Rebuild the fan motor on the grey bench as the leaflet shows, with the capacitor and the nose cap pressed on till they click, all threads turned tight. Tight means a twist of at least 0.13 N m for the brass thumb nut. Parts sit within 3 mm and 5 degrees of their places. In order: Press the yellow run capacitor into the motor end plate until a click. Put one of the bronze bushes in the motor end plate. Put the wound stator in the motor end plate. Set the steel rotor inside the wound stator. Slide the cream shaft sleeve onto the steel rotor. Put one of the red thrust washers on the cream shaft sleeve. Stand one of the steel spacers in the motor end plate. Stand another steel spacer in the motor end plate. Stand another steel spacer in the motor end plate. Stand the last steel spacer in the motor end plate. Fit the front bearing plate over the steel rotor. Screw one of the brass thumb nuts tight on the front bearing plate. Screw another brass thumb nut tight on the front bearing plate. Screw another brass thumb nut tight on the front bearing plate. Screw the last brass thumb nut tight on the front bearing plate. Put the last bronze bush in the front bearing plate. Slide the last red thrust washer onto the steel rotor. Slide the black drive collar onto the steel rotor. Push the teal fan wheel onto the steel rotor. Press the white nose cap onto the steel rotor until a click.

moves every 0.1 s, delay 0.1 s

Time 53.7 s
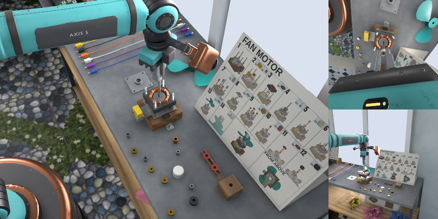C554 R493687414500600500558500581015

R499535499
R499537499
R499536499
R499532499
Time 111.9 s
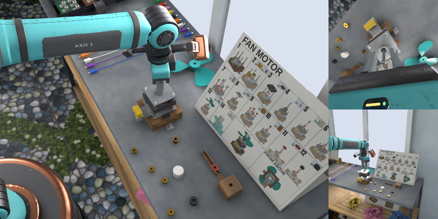C554 R494697414500600500488500599035

R500442488500496500500
R501455480500493500497
R503481466500488500500
R504504453500484500500
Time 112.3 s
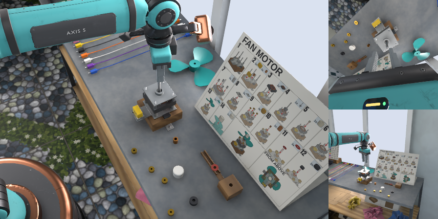C554 R494680410500600500483500599032

R505523443500480500500
R505533438500479500500
R505537436500478500500
R505539436499478500500
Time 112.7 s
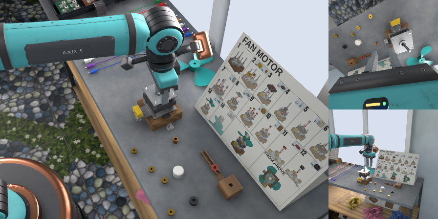C554 R496687392500600500462499593032

R505539436499477499500
R505539436499477499500
R505538436500477500500
R505538436500478500500
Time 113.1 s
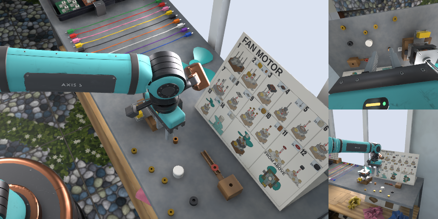C554 R498700371500600500440500580032

R506538436500478500500
R505539436499478500500
R505538436499478500500
R505538437499478500500
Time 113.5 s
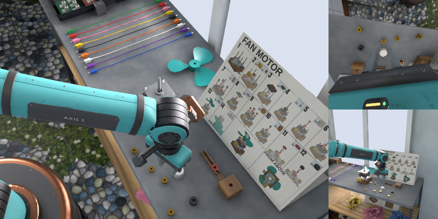C554 R500713350500600501422499562032

R505533443499480499500
R504529452499483499500
R503519467499488500500
R501511480
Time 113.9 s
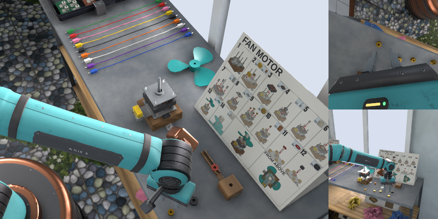C554 R502724332500600501410500544032

R500504492499497500500
R499501497
hold
hold
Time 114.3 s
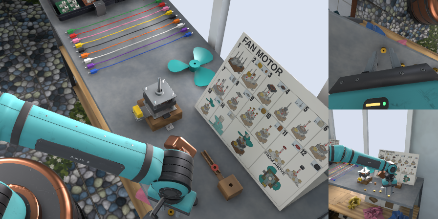C554 R502726329500600500408500540032

hold
hold
R499499501
R499499502
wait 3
R499500501
R499503501
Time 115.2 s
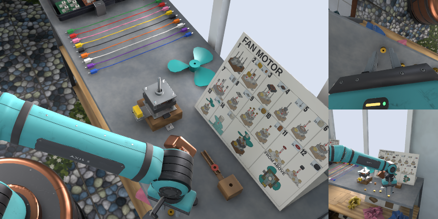C554 R502726329500600500408500540032

R499509501
R500515502
R499515502
R499510502
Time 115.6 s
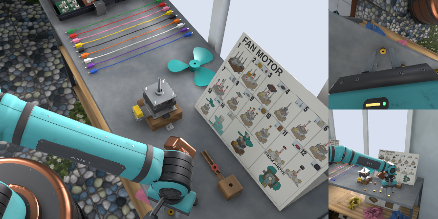C554 R502730329500600500408500540032

R499504501
hold
hold
R499499501500500500468
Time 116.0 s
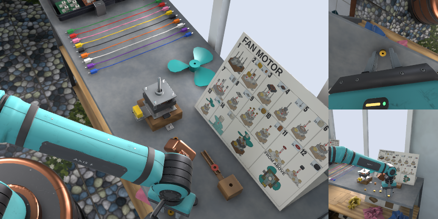C554 R502732330500600500408500540032

hold
hold
hold
hold
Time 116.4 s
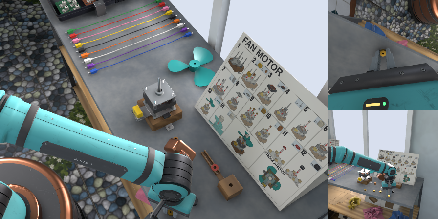C554 R502732330500600500408500540016

hold
R499496500
R499493501
R499483504500497500500
R499472509500493500500
R500461520500485500500
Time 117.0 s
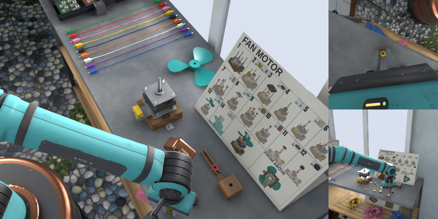C554 R502728331500600500407500537016

R500455533500476500500
R500454546500466500500
R500455555500459500500
R500458561501455500500
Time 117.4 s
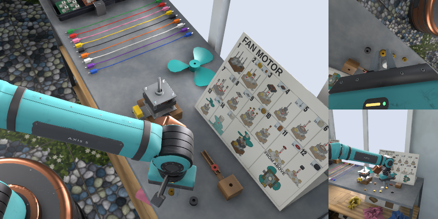C554 R502715341500600499401500512016

R500460564501453500500
R500463565501451501500
R500466566500450500500
R501473568500449500500
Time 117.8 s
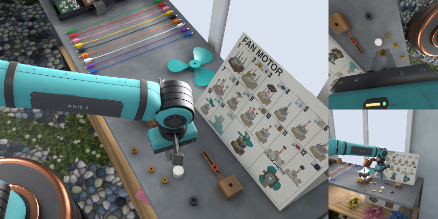C554 R503703361500600500409500460016

R500481570500447500500
R501488572500446501500
R500493573500445501500
R501498573501446501500
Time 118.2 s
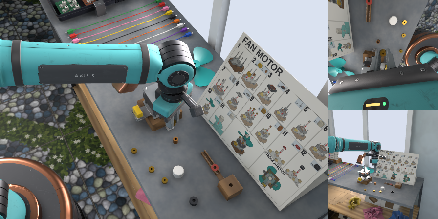C554 R503697384500600499447500415016

R500502569501448500500
R500505559501456500500
R500508546501465500500
R500508530501477500500
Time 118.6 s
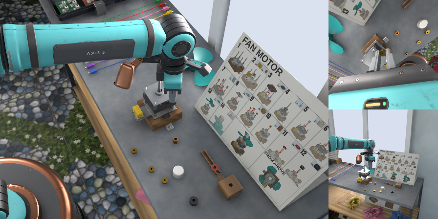C554 R504698407500600500505500400016

R499506517501487500500
hold
hold
hold
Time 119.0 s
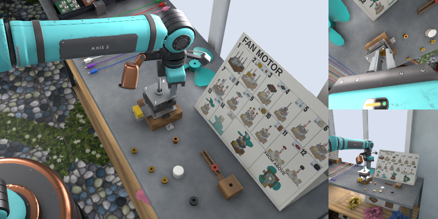C554 R503700411500600500517500401016

hold
hold
hold
R500499498
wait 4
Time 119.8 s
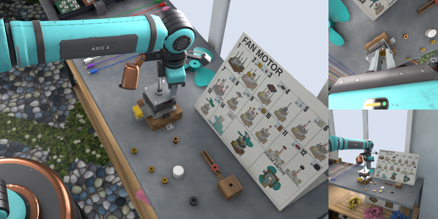C554 R504700411500600500516500401016

R499501499
R499503499
R499504499
R499504500
hold
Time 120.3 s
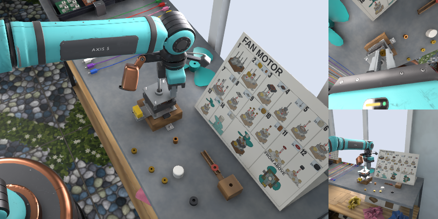C554 R504701411500600500516500401016

R499501500
hold
hold
R499502499
R499504499500504500500
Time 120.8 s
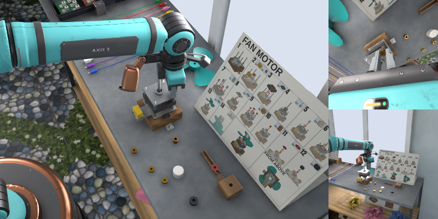C554 R504702411500600500516500401016

R499504499500523500500
R499502500500545500500
R499500499500564500500
R499500499500572500500
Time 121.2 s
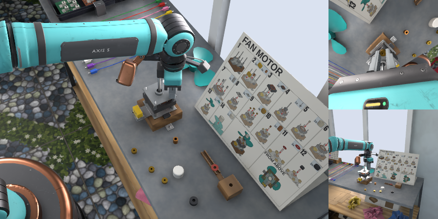C554 R504703411500600500488500401016

R499500499500574500500
R499500498500574500500
R499500498500574500500
R499500498500574500500
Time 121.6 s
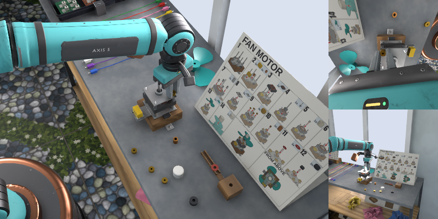C554 R504703411500600500419500442016

R498500498500574500500
R498500497500574500500
R497500497500575500500
R497500497500575500500
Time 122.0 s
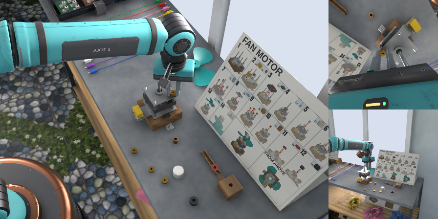C554 R504703412500600500402500521016

R497500497500575500500
R496500497500574501500
R496500498500574501500
R496500498499574501500
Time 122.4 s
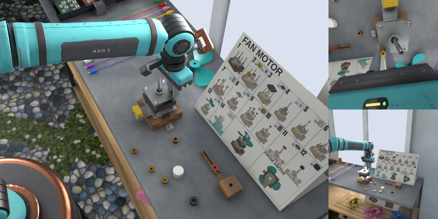C554 R504703411501600501450500587016

R496500498499574501500
R496500498499574501500
R496500499500575501500
R496500499500575502500
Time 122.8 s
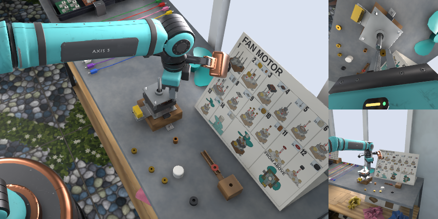C554 R504703411501600500530499595016

R496500499500575502500
R496500500500574502500
R496500500500574501500
R496500500500574501500
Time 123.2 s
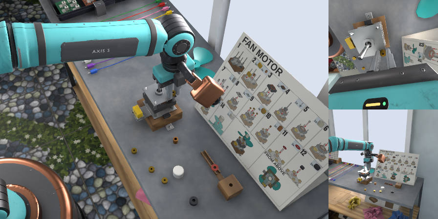C554 R504703411501600500591499541016

R497500500501574501500
R497500501501574501500
R497500501501574501500
R498500501501571501510
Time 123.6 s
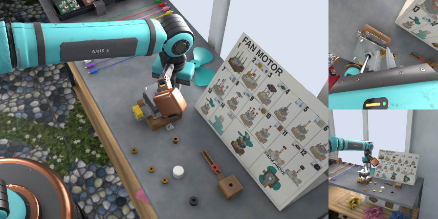C554 R504703411501600500592499460016

R498500500501551501509
R499499500500525501500
R499499499500486501500
R499498500500456501500
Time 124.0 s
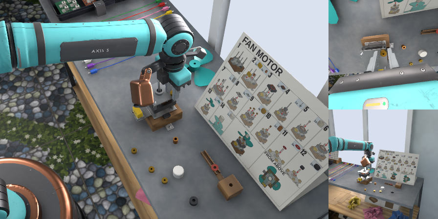C554 R504703411500600500561499421025

R499499499500436500500
R499498499500428500500
R499499499500426500500
R499499500500426500500
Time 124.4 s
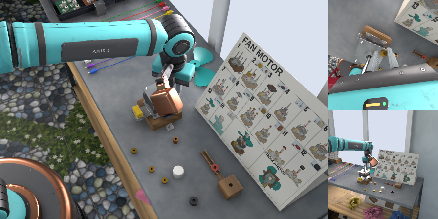C554 R504703411500600500596500473025

R499499500500426500500
R499499500500426499500
R499498499500426499500
R499498499501426499500
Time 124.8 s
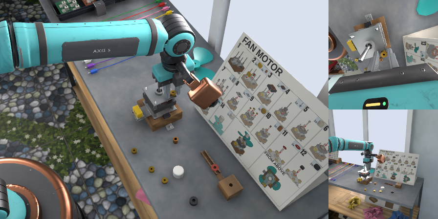C554 R504704411500600500584501554025

R499498499500426500500
R499499499500426500500
R499499500500427500500
R499499500501427500500
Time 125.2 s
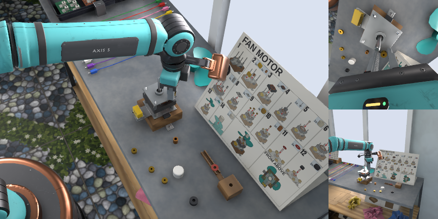C554 R504703411500600499516501599025

R499499500501427500500
R500499499501426500500
R500499499500426500500
R500499499500426500500
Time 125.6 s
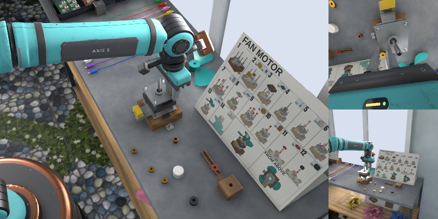C554 R504703411500600500438500579025

R499499499500426500500
R499498499500426501500
R499498499500426501500
R499498500500426501500
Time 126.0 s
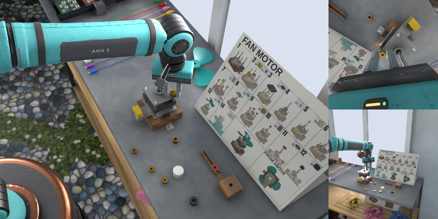C554 R504703411501600500400501507025

R499499500500427500500
R499499500500427500500
R499499499500426500500
R499499499500426501500
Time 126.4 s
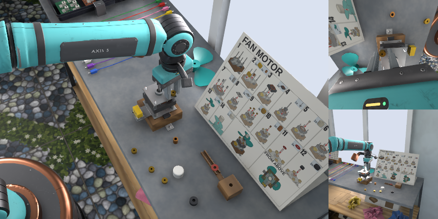C554 R503703411501600500428501431025

R499499499499426501500
R500499500499430500500
R500499500499449500500
R499499500500472500500
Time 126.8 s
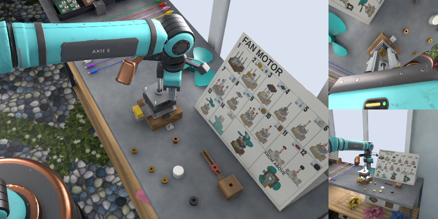C554 R504703411500600500508500400025

hold
R499499499500499500475
hold
hold
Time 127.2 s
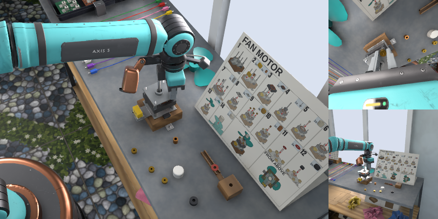C554 R503703411500600500517500401016

hold
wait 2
R499499500500523500500
R499499500500546500500
R499499499500566500500
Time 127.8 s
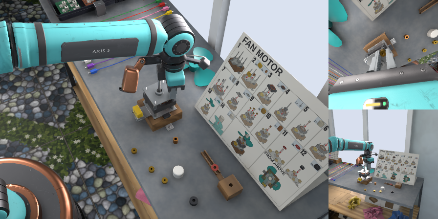C554 R503703411500600500506500400016

R499498499500572500500
R499498499500573500500
R499498498500574500500
R499498498500574500500
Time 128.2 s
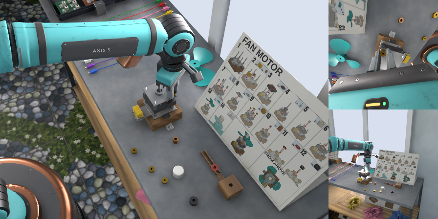C554 R504704411500600500432500426016

R499498498500574500500
R498498497500574500500
R498498497500574500500
R498498497500574500500
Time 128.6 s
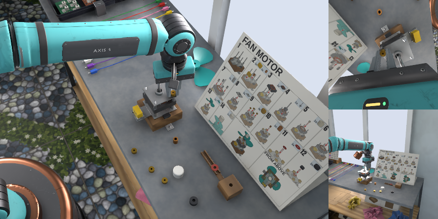C554 R504704412500600500400500501016

R497498497500574500500
R497498497500574500500
R496498497499574500500
R496498497499573501500
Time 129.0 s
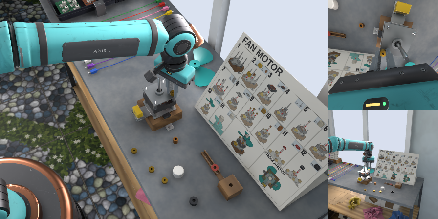C554 R504704411501600501434500575016

R496498498499573501500
R496498498500573501500
R496498498500574501500
R496498499500574501500
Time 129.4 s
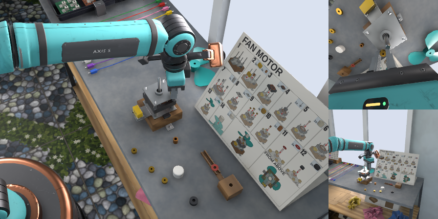C554 R504704411501600500500500600016

R496498499500574501500
R496498499500574501500
R496498500500574501500
R496498500500574501500
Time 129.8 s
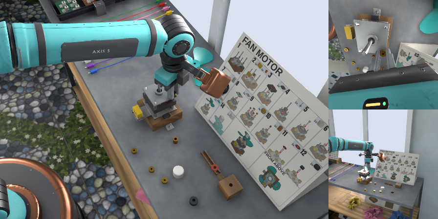C554 R504704411501600500574499567016

R496498500500574501500
R497498500501574501500
R497498500501573501500
R497498500501573501500
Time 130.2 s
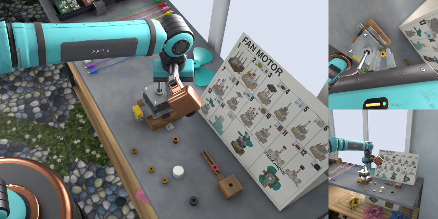C554 R504704411501600499599499489016

R498498501501570501510
R498498501501551501509
hold
hold
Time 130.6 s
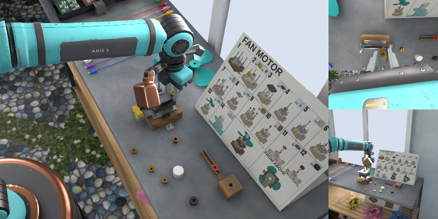C554 R504703411501600500563499422025

R499499499500498501500
R499499499500477500500
R499499499500454500500
R499499499500436500500
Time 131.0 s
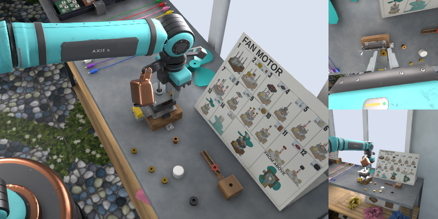C554 R504703411500600500561500421025

R499499499500428500500
R499499500500426500500
R499498500500426500500
R499498500500426499500
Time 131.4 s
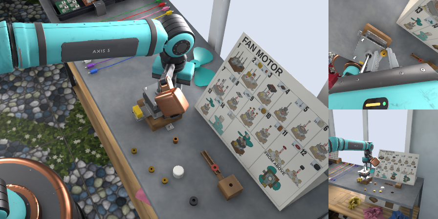C554 R504704411500600500599500483025

R499498499500426499500
R499499499500426499500
R499499499500426500500
R499499500500427500500
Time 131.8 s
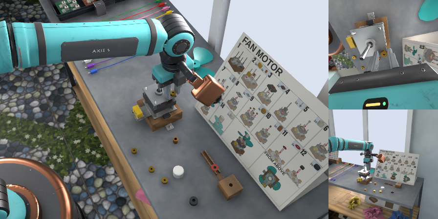C554 R503703411500600500578500562025

R499499500500427500500
R499499500501426500500
R499499499501426500500
R500499499501426500500
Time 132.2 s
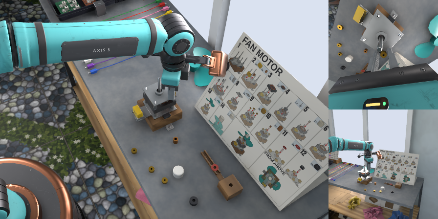C554 R503703411500600499507501600025

R500498499501426500500
R500498499500426500500
R499498499500426500500
R499499499500427500500
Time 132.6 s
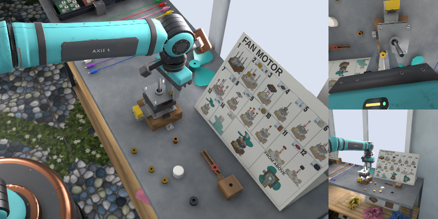C554 R504703411500600500430500572025

R499499500500427500500
R499499500500427501500
R499499500500426501500
R499499499500426501500
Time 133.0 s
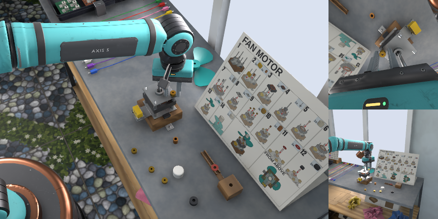C554 R504703411501600500400501497025

R500499499500426500500
R499499499500426500500
R499499500500426500500
R499499500499426500500
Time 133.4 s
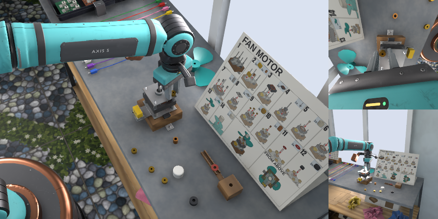C554 R504703411501600500436501423025

R500499500499430500500
R500499499499450500500
R499499499500472500500
hold
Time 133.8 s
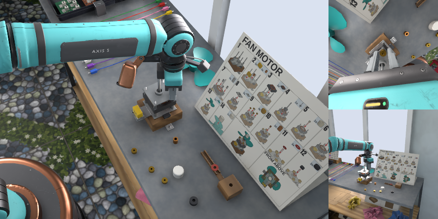C554 R504703411500600500508500400025

R499498500500498500475
hold
hold
hold
